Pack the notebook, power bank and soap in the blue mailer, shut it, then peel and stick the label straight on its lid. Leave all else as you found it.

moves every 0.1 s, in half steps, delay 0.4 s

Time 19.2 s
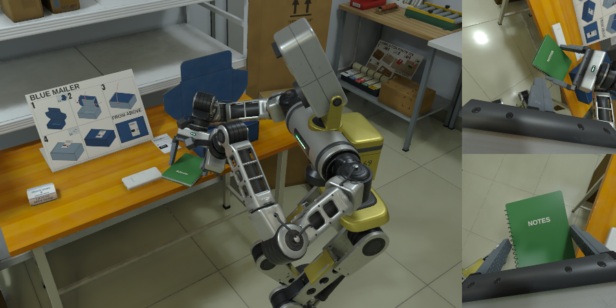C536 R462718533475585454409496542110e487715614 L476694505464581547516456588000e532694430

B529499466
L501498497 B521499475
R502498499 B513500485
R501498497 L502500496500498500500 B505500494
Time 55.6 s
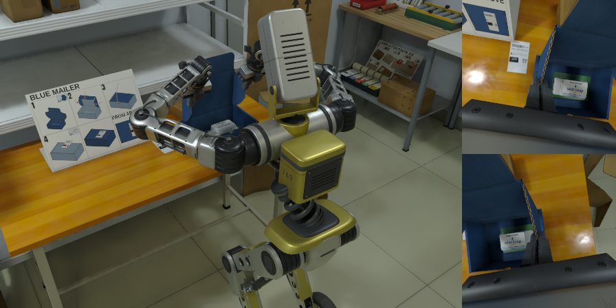C536 R513713662473588538581499559003e593694650 L461713628474588539584501554002e432687552

R513532480525500517500 L513534480525500517500
R512532482522500516500 L512534482524500515500
R509526487518500512500e516516495 L509530487518500512500e499514498
R506520491513500509500e511518495 L506522491510502508500e500502500
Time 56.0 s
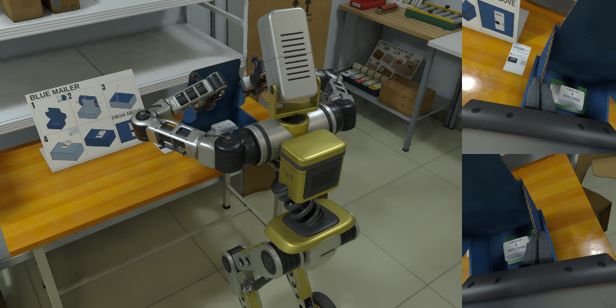C536 R514718657467575556588503548003e596698649 L466718624460575552577497564002e433689553

R502510496 L504514495505502504500
L502506499
hold
R500500500
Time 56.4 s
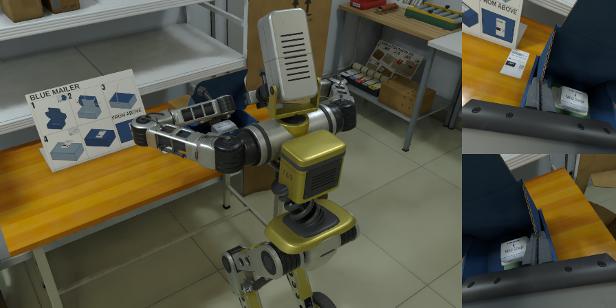C536 R516724653458560568587505549002e601704648 L469724621452560564577495563002e432694551

R500500500500500500518
hold
hold
hold
R501498497
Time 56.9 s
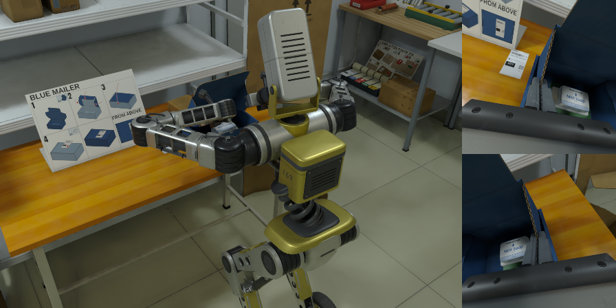C536 R516725653458559569587505549002e602706648 L469725621451558565578495563002e432694551

R511484481
R520464465499496498505
R515438469500482493500
R506416484503466486506
R501404494502458482500
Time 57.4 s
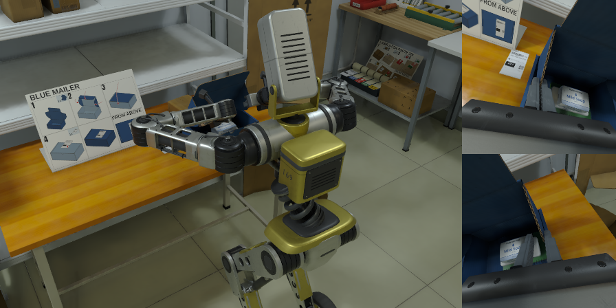C536 R516724653458559569587505549021e602706648 L469725621451558565578495563002e432694551

R498400497504456481507
R497400495504454481500
R498400494502454482506
R497402495502454482500
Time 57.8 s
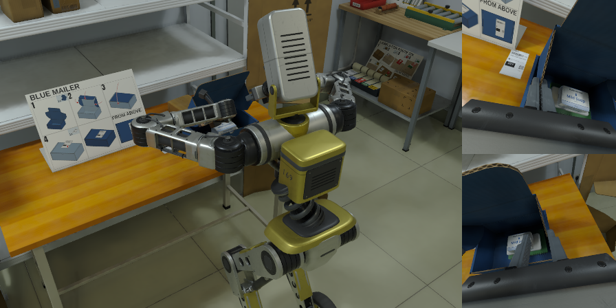C536 R519712647452561563580500560032e605699648 L469725621451558565578495563002e432694551

R492412495504454481506
R483430499504454481500
R472450504504454481507
R462472508506456484500
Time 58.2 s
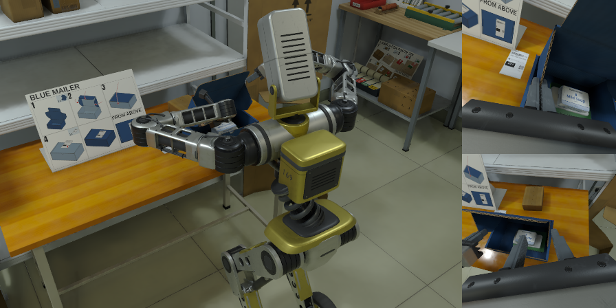C536 R519689646442567547554488583045e608687648 L469725621451558565578495563002e432694551

R454492510509456485508
R445512514509454485500
R439524516509454485507
R434534519509454485500
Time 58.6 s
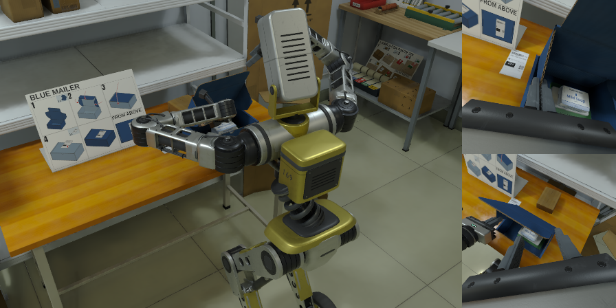C536 R515673645440575527520481596058e601679648 L469725621451558565578495563002e432694551

R431536518510454486507
R434536516510456486500
R444536512509460487500
R472532494505474492500
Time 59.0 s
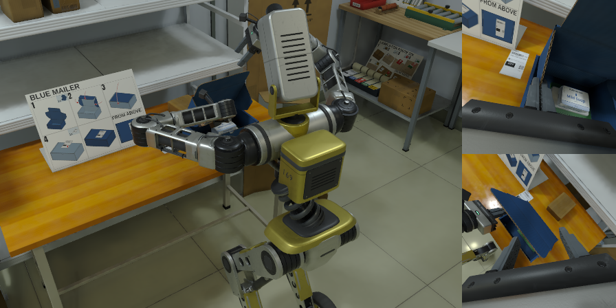C536 R504674648442581511483475595073e589678648 L469725621451558565578495563002e432694551

R502528477503490498500
R515524476
R515522479500500500500
R514528481
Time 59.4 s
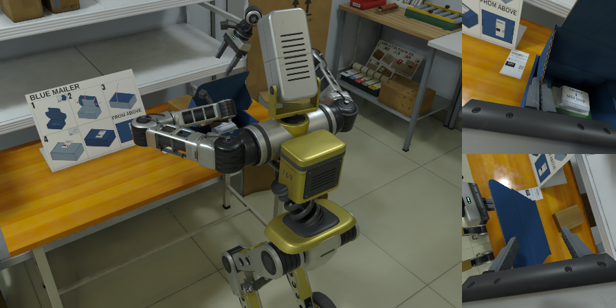C536 R489682651450587498450473582080e575678646 L469725621451558565578495563002e432694551

R512532482
R512538485
R510542489
R504542495
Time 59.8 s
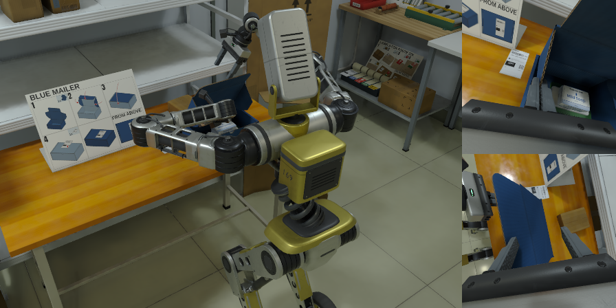C536 R491687646451587497446472579079e577681647 L469725620451558565578495563002e432694551

R502540499
R501538502
R501534502
R503528501
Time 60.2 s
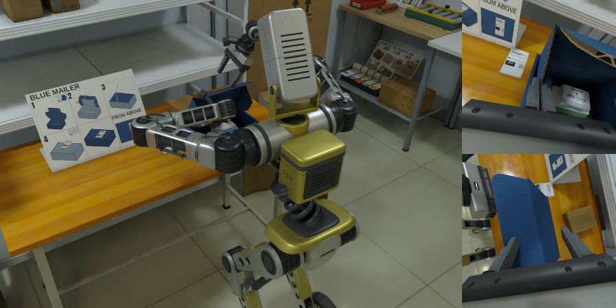C536 R494694643451587497446473579080e581686648 L469725620452559565578495563002e432694551

R502524499
R502516499
hold
hold
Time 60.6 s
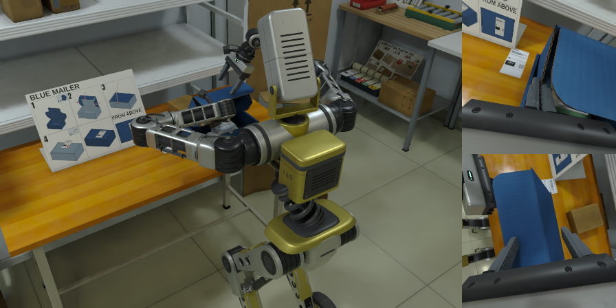C536 R494701642451587497446473579079e583690649 L469725621452559565578495563002e432694551

L500498500500500500518
hold
hold
hold
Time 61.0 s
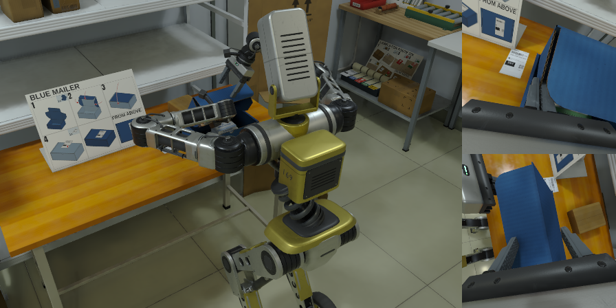C536 R494704642451587497446472579079e584692649 L469725621452559565578495563002e432694551

L503500498
Re501502502 L512486482e504470507
L519472466497500499500e500444500
Re503498501 L484478460493502497497e483460459
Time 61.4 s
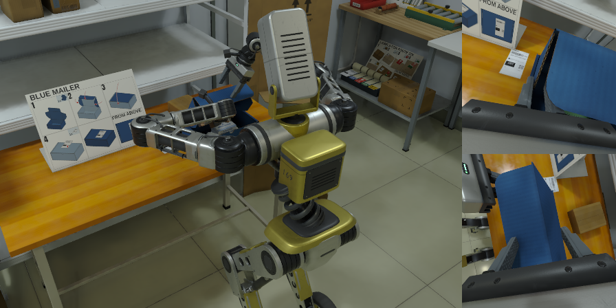C536 R494704642451587497446473579080e584692649 L469725621452559565578495563020e432694551

L438494459488506496495e457486399
L407500460484510494500
R500504500 L396504460483510492500
R504514495 L391506461483510492500
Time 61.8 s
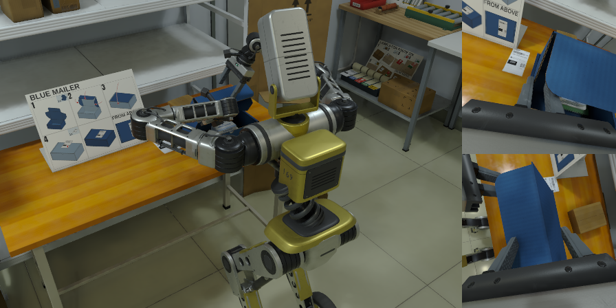C536 R494704641451587496445473579080e583692649 L471721616452560564578496562020e432688551

R510522486 L392506462481512493495
R514530481 L395506470481512493500
R515536479 L404508484480514491500
R513540480 L439510520482520483500
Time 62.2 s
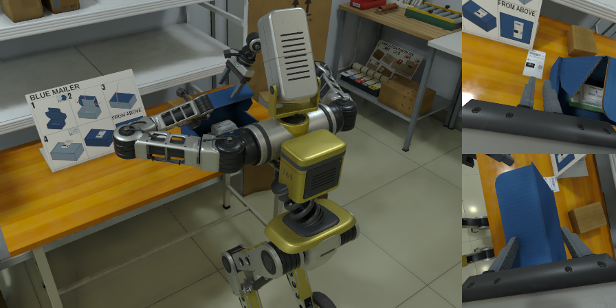C536 R495704641451587497446473579080e584691649 L450721607460569560582498557015e424687525

R514540481 L480510561487524475500
R512542482 L518510591490522473500e494488587
R510540486 L543510603492522472500
R506526494 L556510605494522473500
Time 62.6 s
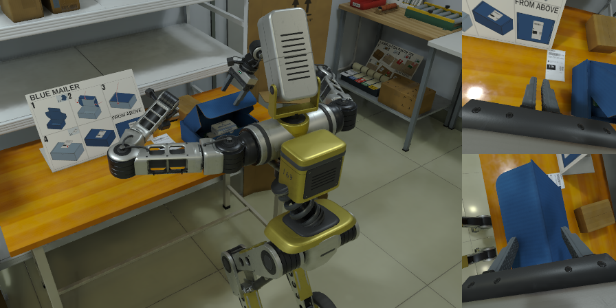C536 R498711637451587497446472579080e587695649 L429723602471580553587499549010e425689504

R502510499 L558514601493520474503
L561518599488516489500
L562520596483514504493
L564526588479514516500
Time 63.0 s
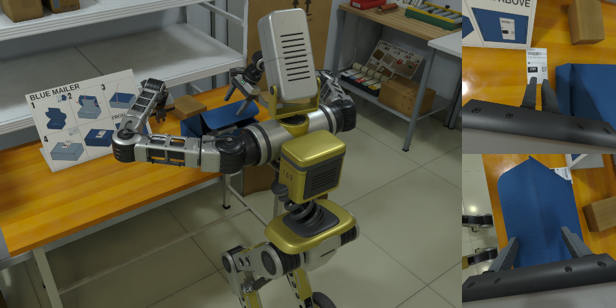C536 R500718633451587497446472579080e591700649 L432725619495587550593485535010e424687521

L562530581479512523491
L559532574479510526500
L552534562481510522500
L533544536490506514500
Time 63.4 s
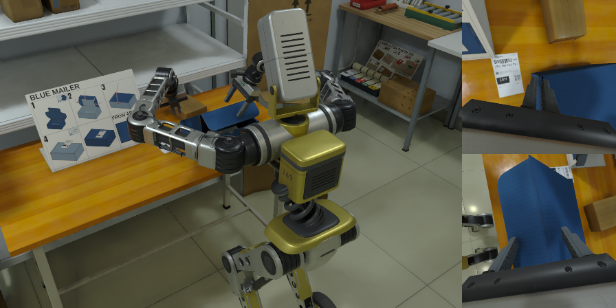C536 R500719633451587497446473579080e592700649 L445728641510591541595479524009e430687548

L513552509
L505540492
R499502503500500500497 L509522487
R497512507 L506508491
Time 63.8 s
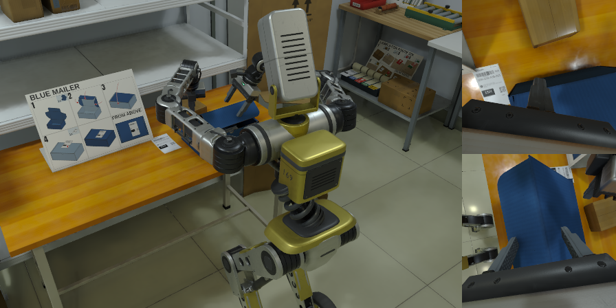C536 R500719633451587497446473580080e592700649 L460736658497597524599499516000e448686572

R493522512
R488524515 L504506495
R488522518
R488520518
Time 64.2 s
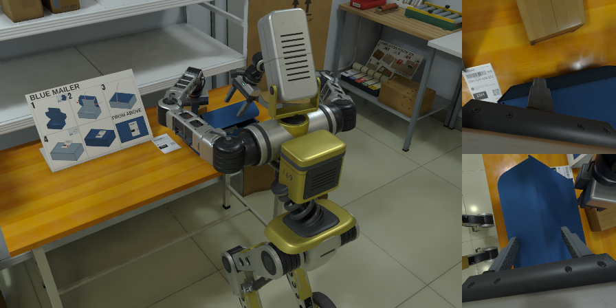C536 R501720633452587496446473579077e592700649 L461743657496597524599500517000e449689573

R488518518
R490516514
R491514513
R490514511
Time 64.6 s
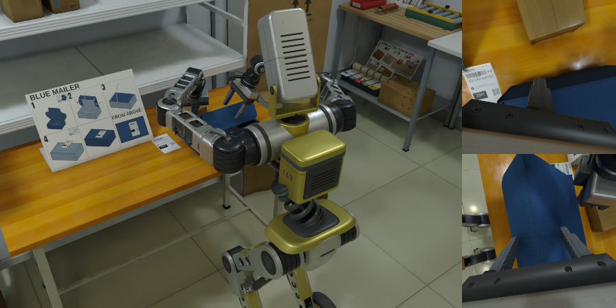C536 R499724636452587496446474580077e591702649 L461743657496597525599500517000e449689573

R492514510
R494514506
R498516504501500502505
R498518504
